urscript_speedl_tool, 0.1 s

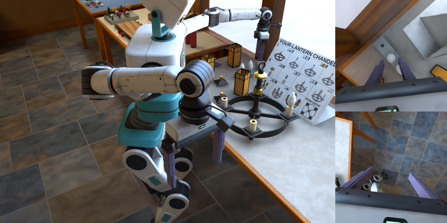R 40 557 518, 0 100 0, -85 0 -53, 128. L 505 814 1639, 0 100 0, -7 0 -100, 49. Base. Camera 1701, -3 59 81, 100 5 0

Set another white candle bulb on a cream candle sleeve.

speedl(in_tool([0.000, 0.000, 0.000, 0.00, 0.00, 0.00]), a=5) # right
rq_move(0) # right
speedl(in_tool([-0.001, -0.001, 0.122, 0.00, 0.00, 0.00]), a=5) # left
rq_move(158) # left
set_base([0.000, 0.000, 0.00])
